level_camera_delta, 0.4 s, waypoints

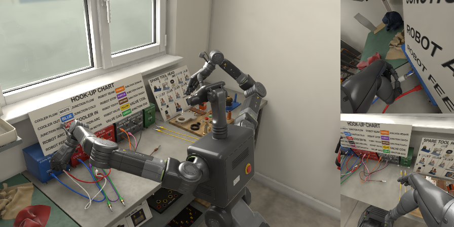R 147 643 1465, -15 79 -60, -70 34 62, 96, tips 15 -12 123, 21 106 124, 4 106 125, -13 107 122, -28 104 102. L -501 898 1098, -9 99 7, 60 0 80, 0, tips 17 -38 106, 19 -53 109, 6 -45 62, -11 -43 55, -22 -42 50. Base. Camera 974, 1 47 88, 100 -2 0

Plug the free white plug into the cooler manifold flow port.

R500500500t500500500 L495500505500500500500t502487492i503514490m500500500r500500500l500500500 B500500500
